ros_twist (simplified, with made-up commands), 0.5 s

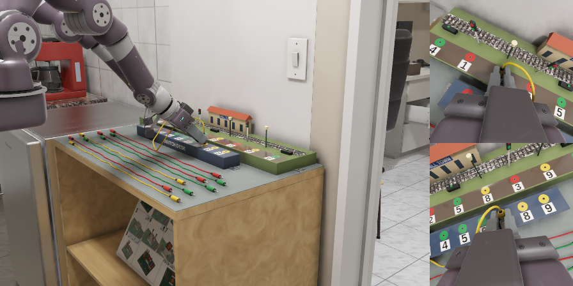R 594 -98 57, 70 -13 -70, -19 -98 0, 17. L 670 166 60, 71 24 -66, 31 -95 -1, 11. Base. Camera -167 -1174 408, 58 77 -27, 80 -61 -1

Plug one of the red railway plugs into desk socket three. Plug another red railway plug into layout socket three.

right_twist: {linear: {x: -0.010, y: -0.001, z: 0.017}, angular: {x: 0.00, y: 0.00, z: 0.00}}
right_gripper: {position: 0.021}
left_twist: {linear: {x: -0.010, y: -0.001, z: 0.016}, angular: {x: 0.00, y: 0.00, z: 0.00}}
left_gripper: {position: 0.021}
cmd_vel: {linear: {x: 0.000, y: 0.000}, angular: {z: 0.000}}
